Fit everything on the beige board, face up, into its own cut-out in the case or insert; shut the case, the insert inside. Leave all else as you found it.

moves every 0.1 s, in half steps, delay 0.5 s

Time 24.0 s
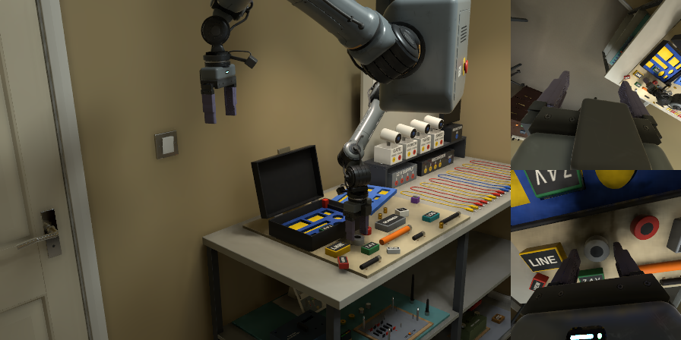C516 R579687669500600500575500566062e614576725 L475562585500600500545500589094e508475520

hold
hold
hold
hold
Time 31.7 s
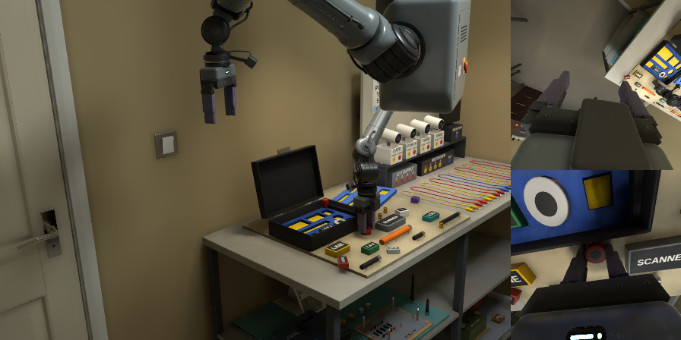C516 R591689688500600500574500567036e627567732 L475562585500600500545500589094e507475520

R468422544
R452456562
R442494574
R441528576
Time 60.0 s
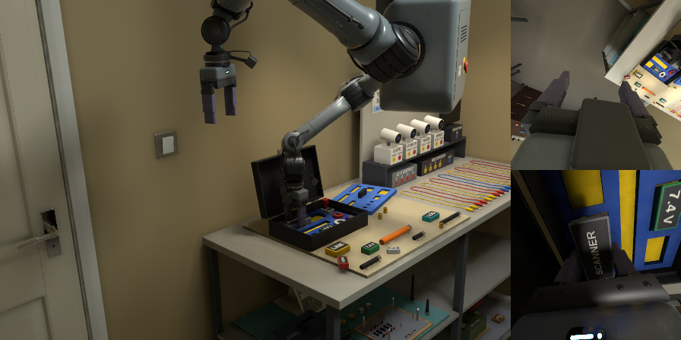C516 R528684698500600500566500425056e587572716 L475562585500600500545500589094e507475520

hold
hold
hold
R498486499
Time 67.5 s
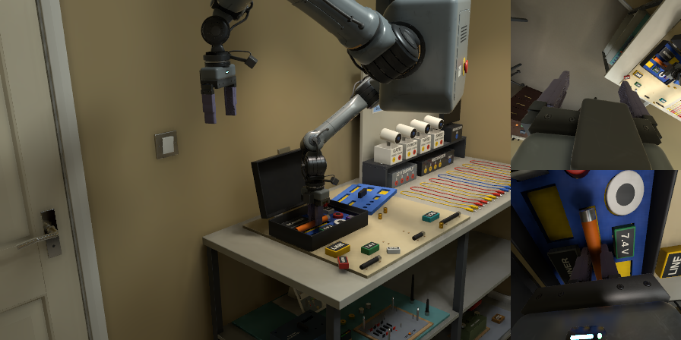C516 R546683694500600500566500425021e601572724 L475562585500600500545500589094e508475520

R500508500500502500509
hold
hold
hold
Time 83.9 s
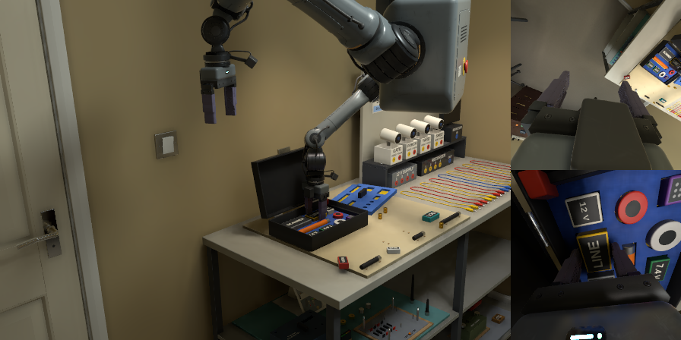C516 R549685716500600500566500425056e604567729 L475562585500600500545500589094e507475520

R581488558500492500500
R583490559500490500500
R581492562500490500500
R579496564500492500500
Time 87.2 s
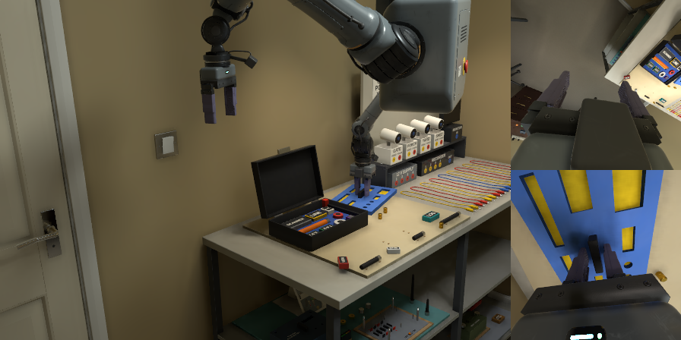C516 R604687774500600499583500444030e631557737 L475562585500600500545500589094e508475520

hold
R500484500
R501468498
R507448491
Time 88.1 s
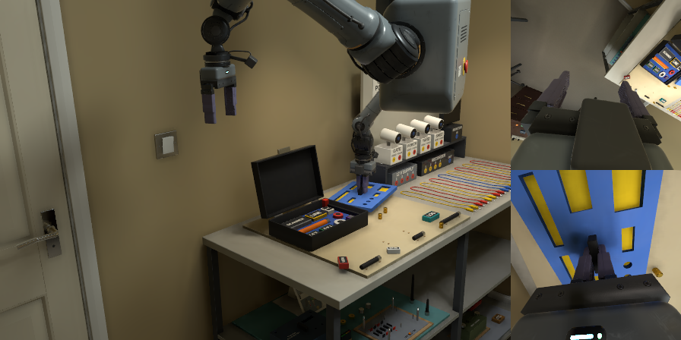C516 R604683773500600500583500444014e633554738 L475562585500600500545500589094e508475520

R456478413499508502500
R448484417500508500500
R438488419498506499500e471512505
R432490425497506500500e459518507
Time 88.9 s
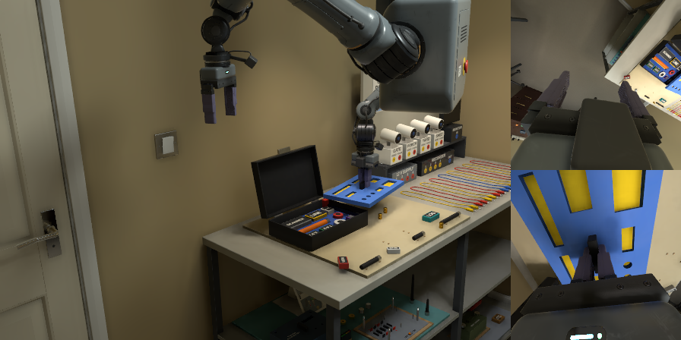C516 R598667740500600500577500436014e648540740 L475562585500600500545500589094e507475520

R421502439500506500500
R418502439500506500500
R419504442499506502500e421534482
R420508446499506502500e419530478
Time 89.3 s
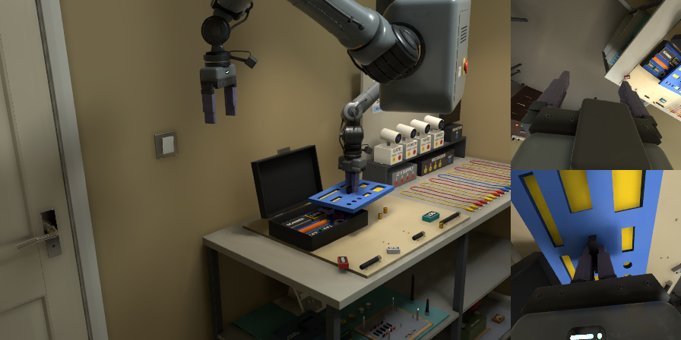C516 R585665726500600500574500433014e638546741 L475562585500600500545500589094e508475520

R430512453500506500500
R443514463500506500500
R468516480
R488516493
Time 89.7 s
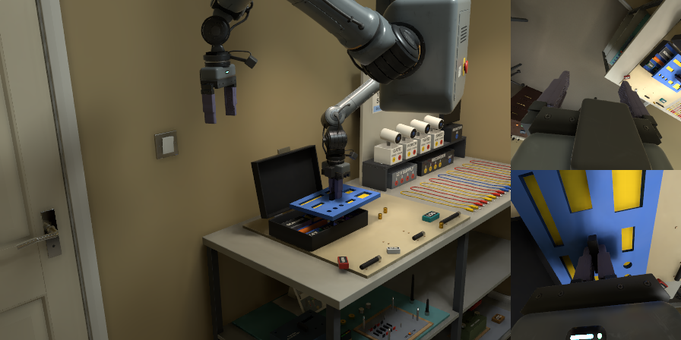C516 R565666710500600500570500428014e623555739 L475562585500600500545500589094e508475520

R498512499
R500506500
hold
hold
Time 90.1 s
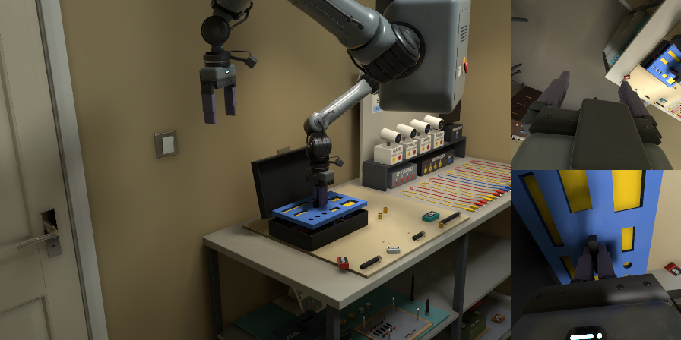C516 R551669701500600500566500425014e607561733 L475562585500600500545500590094e507475520

hold
R500500500
R500502500
R500506500
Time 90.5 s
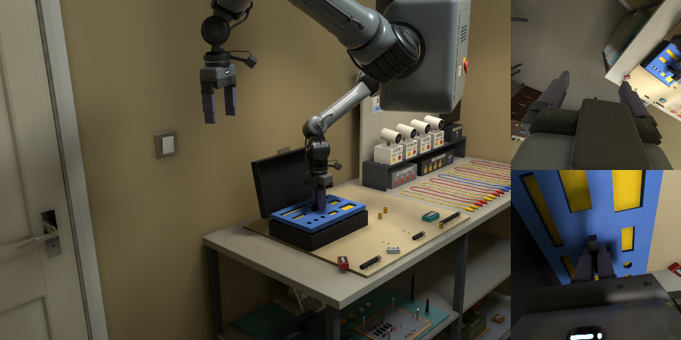C516 R550671700500600500566500425014e606563732 L475562585500600500545500589094e507475520

R499508502
R500510500
R500510500
R500510500
R500510500
R500510500
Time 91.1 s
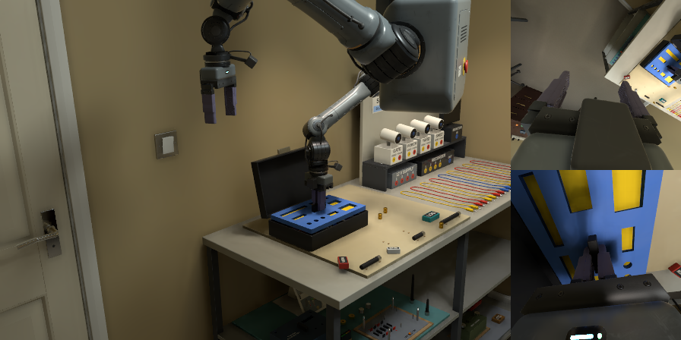C516 R550672700500600500566500425014e606563731 L475562585500600500545500589094e507475520

R500510500
R500510500500500500514
R500506500
R499502502
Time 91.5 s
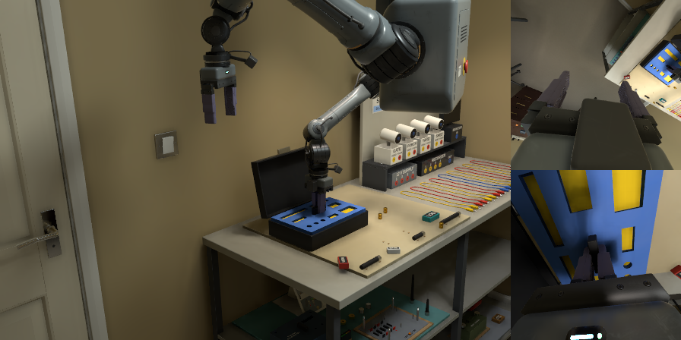C516 R550674700500600500566500425014e605564731 L475562585500600500545500589094e507475520

hold
hold
hold
R500484500
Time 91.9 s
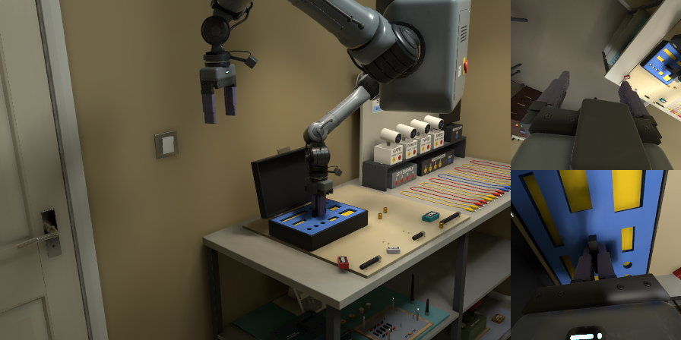C516 R550677700500600500566500425014e605566730 L475562585500600500545500589094e507475520

R503466500
R520444503
R542432505
R571446510
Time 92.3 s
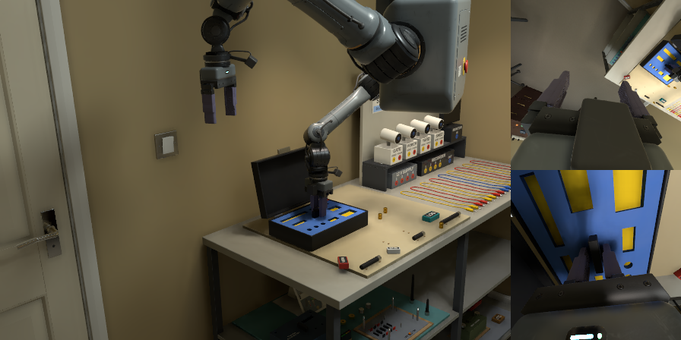C516 R550677700500600500566500425028e605566730 L475562585500600500545500589094e507475520

R594468509500500500523e579460528
R609488509
R610496512
R610502512
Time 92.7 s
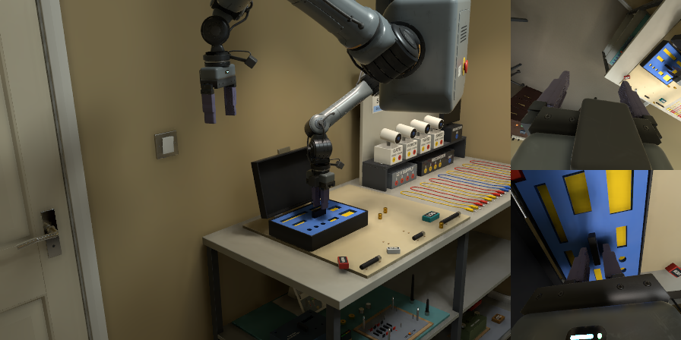C516 R553668701500600500566500425028e608562733 L475562585500600500545500589094e507475520

R608506511
R608512511
R607514512
R607514512498502499500
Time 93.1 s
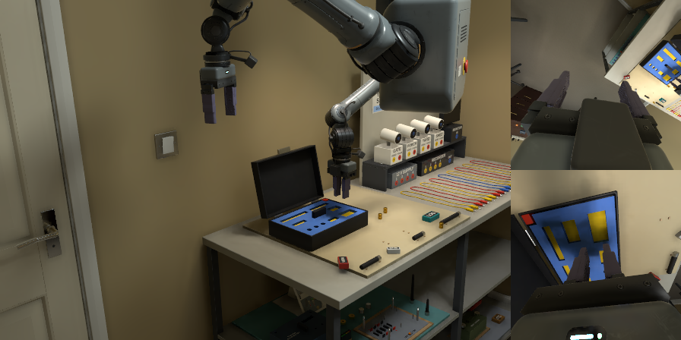C516 R571662703499600500566501425028e624554739 L475562585500600500545500589094e507475520

R607516512
R607520512500500500500
R607522512
R607522512
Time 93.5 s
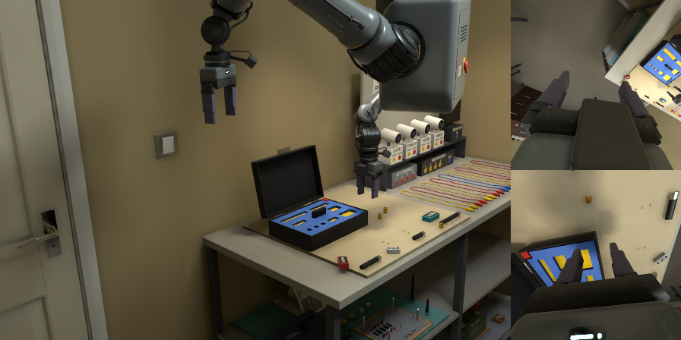C516 R598663706500600500566500425051e644546740 L475562585500600500545500589094e507475520

R604524512
R604526512
R600528512
R584530509
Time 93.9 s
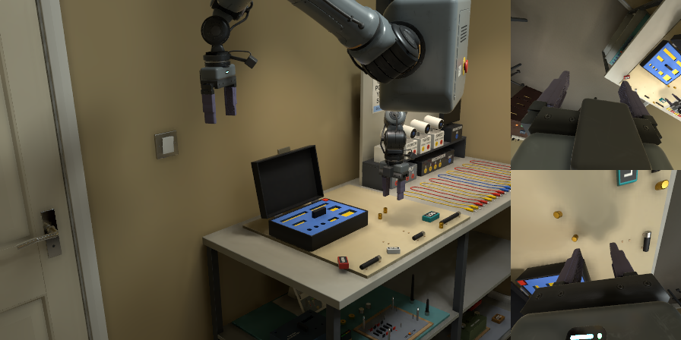C516 R619667709500600500566500425051e657537738 L475562585500600500545500589094e507475520

R564532506
R533530503
R510524500
R498514499
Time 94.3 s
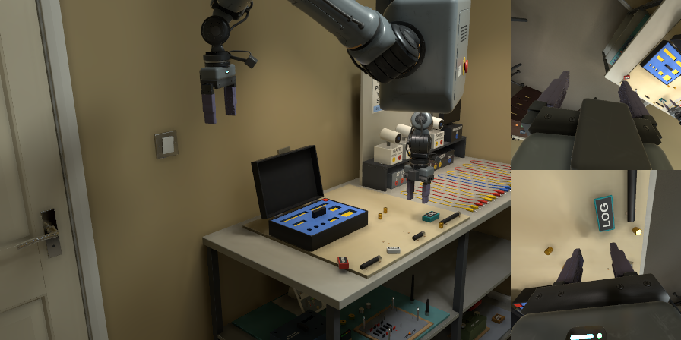C516 R646673712500600500566500425051e663532736 L475562585500600500545500589094e507475520

hold
hold
hold
R498520503
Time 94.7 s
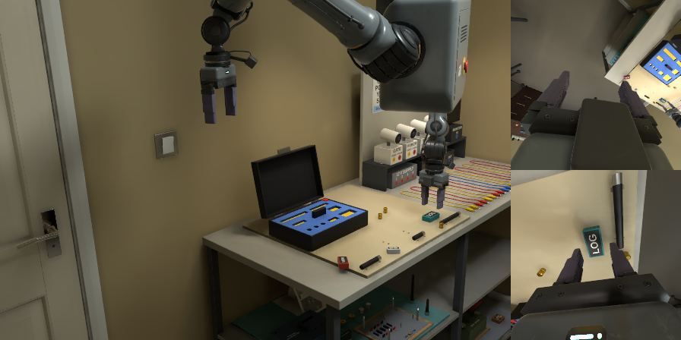C516 R657680714500600500566500425051e663536736 L475562585500600500545500589094e507475520

R497538508
R496540502e480538500
R499530502e479530501
R499516502e490516500
hold
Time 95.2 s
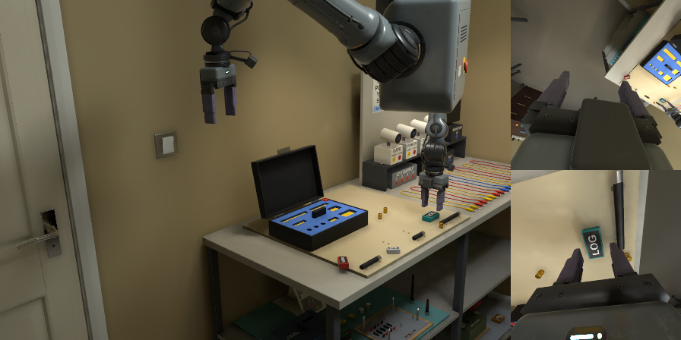C516 R657681713500600500566500425051e662538736 L475562585500600500545500589094e507475520

hold
R500500500500500500474
R500500500
hold
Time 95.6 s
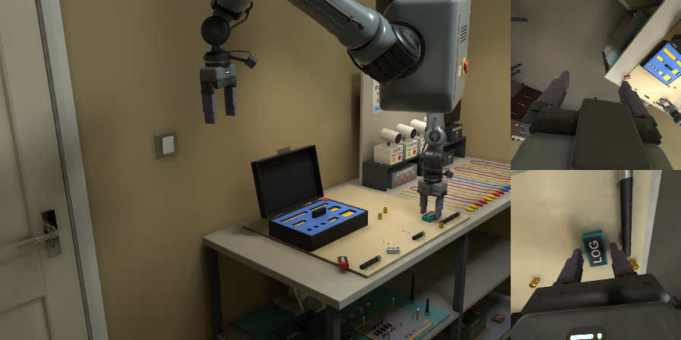C516 R656689714500600500566500425051e658546735 L475562585500600500545500589094e508475520

hold
hold
hold
hold
hold
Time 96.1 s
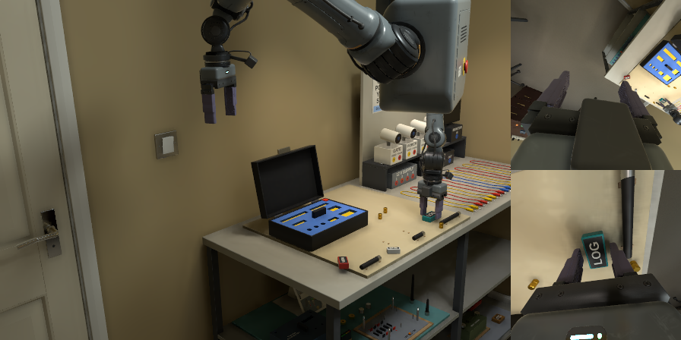C516 R656689714500600500566500425051e658546735 L475562585500600500545500589094e508475520

hold
hold
R500486500
R493472499
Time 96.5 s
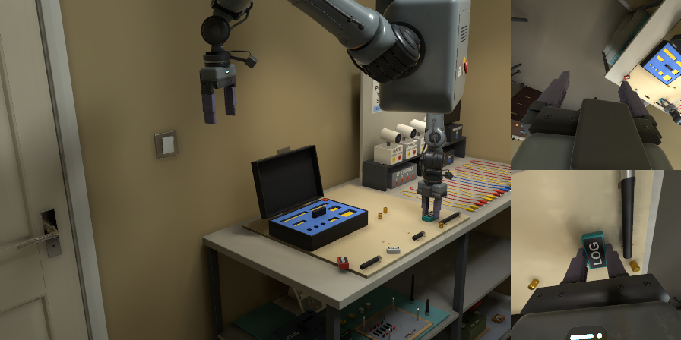C516 R656689714500600500566500425035e658546735 L475562585500600500545500589094e508475520

R462466496
R431466492
R412470490
R408474492
R405476489
R403478488
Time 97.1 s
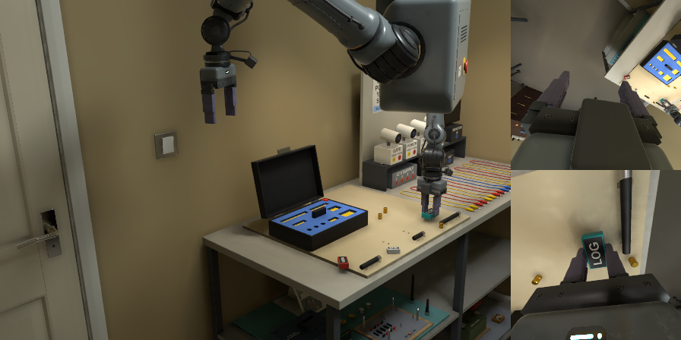C516 R655685714500600500566500425035e659543736 L475562585500600500545500589094e508475520

R405480489
R406480491
R405480489
R405482489
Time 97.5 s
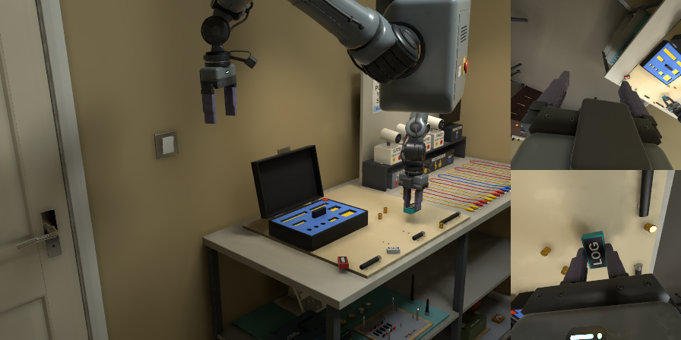C516 R636679712500600500566500425035e658540737 L475562585500600500545500589094e508475520

R403484491e442528506
R403486491e435528505
R403488491
R407490489
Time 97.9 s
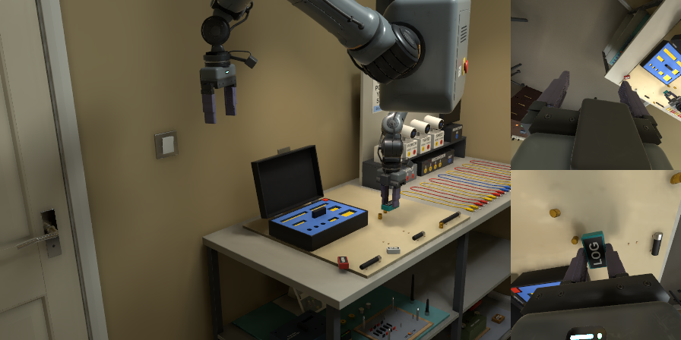C516 R614674709500600500566500425035e653543738 L475562585500600500545500589094e508475520

R422500490
R441510492
R468516495
R490518500
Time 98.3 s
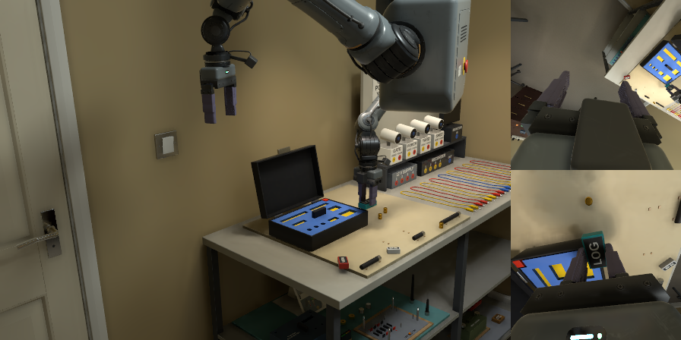C516 R593671707500600500566500425035e641549739 L475562585500600500545500589094e507475520

R502514501
R502508501
R500504500
R500502500
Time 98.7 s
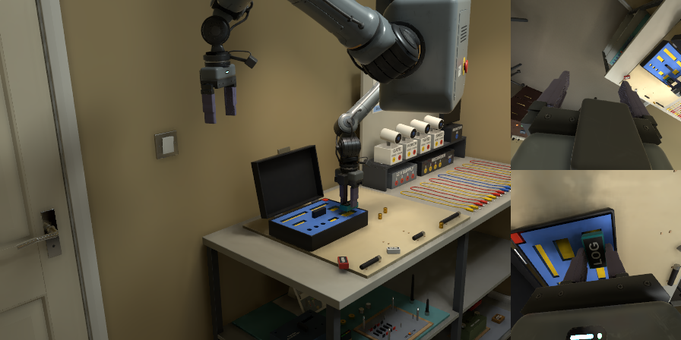C516 R578671705500600500566499425035e628555738 L475562585500600500545500589094e507475520

R500502500
hold
hold
hold
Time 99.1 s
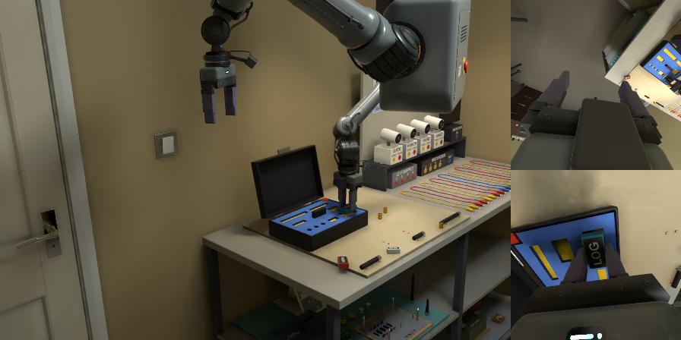C516 R577674705500600500566500425035e626557737 L475562585500600500545500589094e508475520

R500500500
R500504500
R501508498
R501510498
R500510500
R500510500
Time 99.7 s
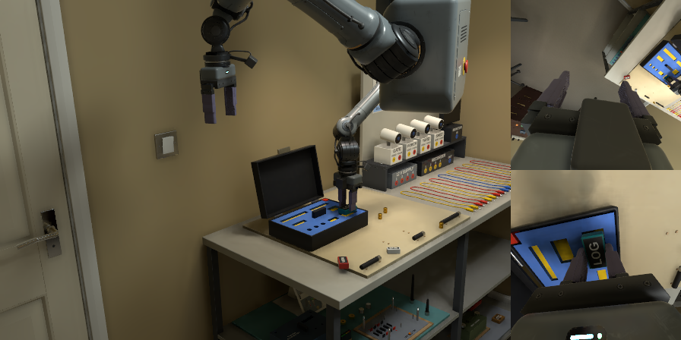C516 R577674705500600500566500425035e626558737 L475562585500600500545500589094e507475520

R500510500502500501510
R500506500502500501509
hold
hold
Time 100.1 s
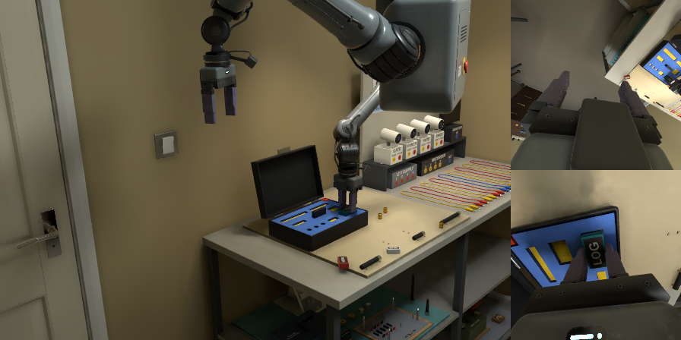C516 R577676704500600500566500425035e626559737 L475562585500600500545500589094e507475520

hold
hold
hold
hold
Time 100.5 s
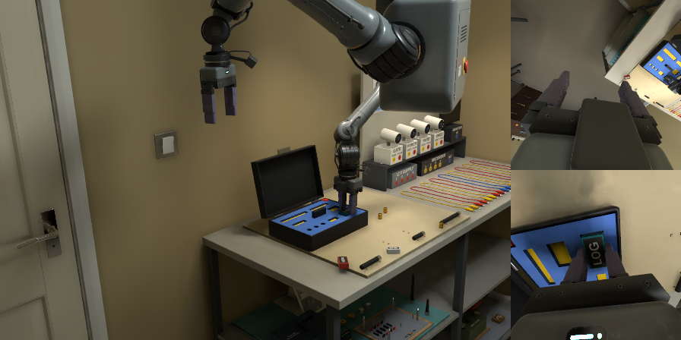C516 R577678704500600500566500425035e626560736 L475562585500600500545500589094e507475520

R500486500
R509474502
R540474503
R577482502498500499486
R599492503
R600496504
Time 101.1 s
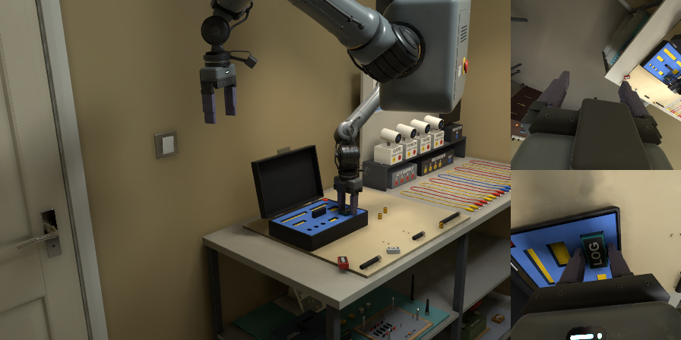C516 R577678704500600500566500425044e626560736 L475562585500600500545500589094e507475520

R602498503
R604500502
R603500504
R603500504
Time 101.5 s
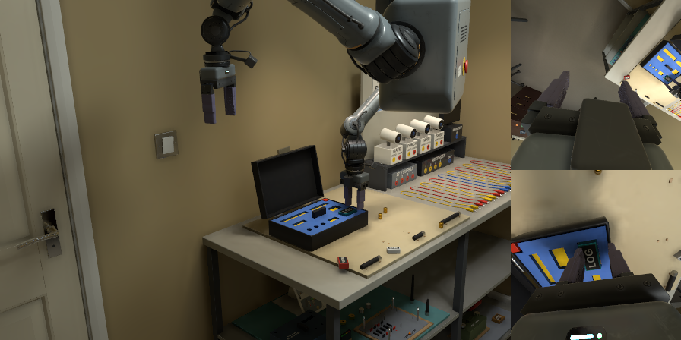C516 R586673705500600500566500425044e634554738 L475562585500600500545500589094e507475520

R603502504
R602504503
R602506503
R603506504
